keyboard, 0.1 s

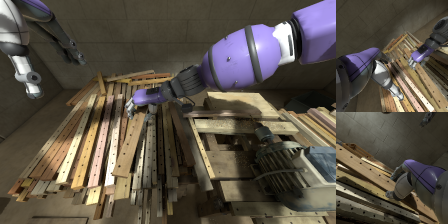R -105 300 275, -39 92 0, -92 -39 2, 32, tips 14 23 124, 21 70 125, 4 70 125, -13 69 122. L -194 92 196, 0 100 0, 0 0 -100, 96, tips 15 12 123, 21 -106 124, 4 -106 125, -13 -107 122. Camera 387, 0 71 71, 100 0 0

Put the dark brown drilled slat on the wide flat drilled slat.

R> a10 f7 q1 l2 x15
